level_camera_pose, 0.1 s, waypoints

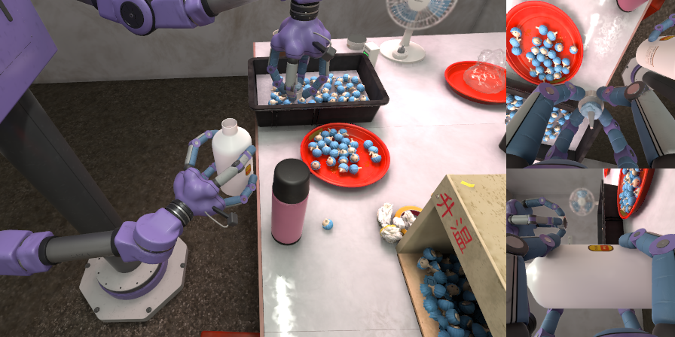R -71 566 514, 57 0 82, -58 71 40, 128, tips 0 -75 179, 73 -1 179, -1 72 179, -71 2 179. L 92 466 655, -3 100 -5, -36 -6 -93, 34, tips 0 27 179, 26 0 178, -1 -27 179, -28 0 179. Camera 730, -3 76 65, 100 4 0
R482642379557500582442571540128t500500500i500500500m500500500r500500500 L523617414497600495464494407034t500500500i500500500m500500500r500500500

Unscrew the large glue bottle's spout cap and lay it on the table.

R482642365559500581443571541113t500513499i481514497m514483497r516486497 L522624414497600495463494407019t499484492i479498489m503523488r526504485
